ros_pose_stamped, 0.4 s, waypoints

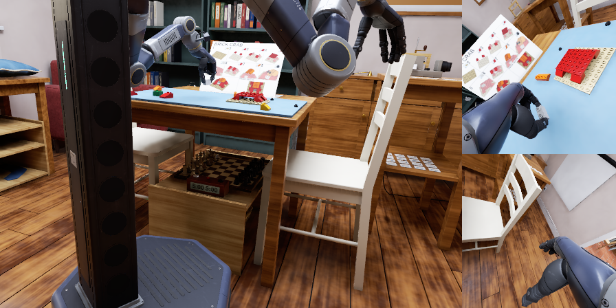R 464 -343 929, 0 0 -100, 97 -26 0, 96, tips 15 -12 123, 21 106 124, 4 106 125, -13 107 122, -28 104 102. L 465 368 808, 0 1 -100, -100 -10 0, 13, tips 16 -29 124, 15 -68 125, 6 -45 63, -10 -43 56, -22 -42 50. Base. Camera -354 -759 912, 63 72 -30, 76 -64 5
right_pose: {position: {x: 0.4638, y: -0.3434, z: 0.9295}, orientation: {x: -0.793, y: -0.609, z: -0.001, w: 0.001}}
right_gripper: {position: 0.0960}
right_thumb: {thumb_x: 0.0150, thumb_y: -0.0120, thumb_z: 0.1231}
right_index: {index_x: 0.0211, index_y: 0.1057, index_z: 0.1242}
right_middle: {middle_x: 0.0040, middle_y: 0.1063, middle_z: 0.1253}
right_ring: {ring_x: -0.0125, ring_y: 0.1067, ring_z: 0.1216}
right_little: {little_x: -0.0281, little_y: 0.1044, little_z: 0.1022}
left_pose: {position: {x: 0.4647, y: 0.3678, z: 0.8083}, orientation: {x: -0.741, y: 0.671, z: 0.004, w: 0.006}}
left_gripper: {position: 0.0128}
left_thumb: {thumb_x: 0.0163, thumb_y: -0.0285, thumb_z: 0.1237}
left_index: {index_x: 0.0147, index_y: -0.0679, index_z: 0.1246}
left_middle: {middle_x: 0.0063, middle_y: -0.0447, middle_z: 0.0628}
left_ring: {ring_x: -0.0100, ring_y: -0.0435, ring_z: 0.0556}
left_little: {little_x: -0.0220, little_y: -0.0419, little_z: 0.0505}
base: {forward: 0.0000, left: 0.0000, turn_left: 0.000}

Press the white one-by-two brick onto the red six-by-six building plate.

right_pose: {position: {x: 0.4639, y: -0.3434, z: 0.9296}, orientation: {x: -0.793, y: -0.609, z: -0.001, w: 0.001}}
left_pose: {position: {x: 0.5134, y: 0.2790, z: 0.8150}, orientation: {x: -0.521, y: 0.853, z: -0.001, w: 0.002}}
left_gripper: {position: 0.0000}
left_thumb: {thumb_x: 0.0182, thumb_y: -0.0665, thumb_z: 0.1047}
left_index: {index_x: 0.0225, index_y: -0.0287, index_z: 0.1053}
left_ring: {ring_x: -0.0102, ring_y: -0.0437, ring_z: 0.0555}
left_little: {little_x: -0.0216, little_y: -0.0419, little_z: 0.0504}
base: {forward: -0.0001, left: 0.0000, turn_left: 0.000}
